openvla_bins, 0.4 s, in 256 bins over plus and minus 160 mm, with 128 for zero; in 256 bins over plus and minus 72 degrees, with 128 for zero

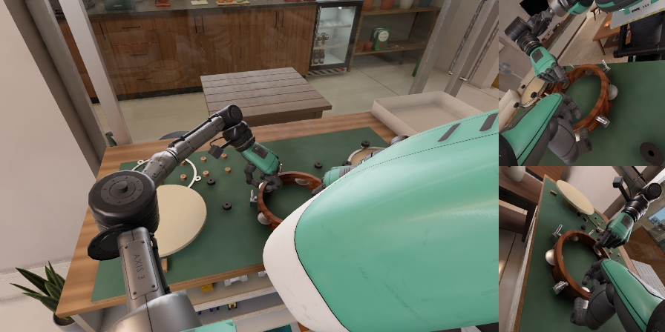R 214 106 693, 1 74 67, -94 -22 26, 16, tips 18 24 107, 17 65 108, 7 44 66, -10 42 57, -22 41 53. L 37 63 744, 1 75 66, -93 -24 29, 9, tips 18 -31 106, 18 -66 108, 7 -44 64, -10 -42 57, -22 -41 52. Base. Camera 569, -1 -77 -64

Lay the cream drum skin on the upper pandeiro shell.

124 108 112 126 133 135 90 126 117 134 127 141 132 128 127 132 128 127 133 128 127 131 110 107 103 124 112 110 121 127 145 141 126 111 142 128 128 133 128 128 131 128 128 131 128 128 128
